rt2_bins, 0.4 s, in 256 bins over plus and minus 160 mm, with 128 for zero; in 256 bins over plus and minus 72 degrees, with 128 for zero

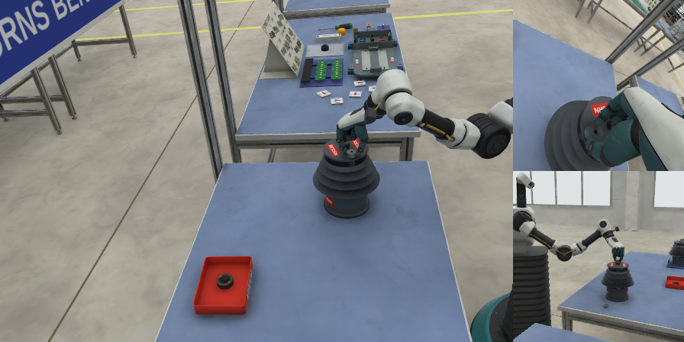R 607 -343 224, 0 1 -100, 60 -80 0, 11, tips 15 29 124, 15 65 125, 6 45 63, -10 41 56, -22 42 51. Base. Camera 1152 620 923, -22 -80 -56, -93 34 -12

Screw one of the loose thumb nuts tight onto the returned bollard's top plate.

0 128 127 128 128 128 58 255 128 128 128 128 128 128 128 128 128 128 129 127 128 128 128 128 128 128
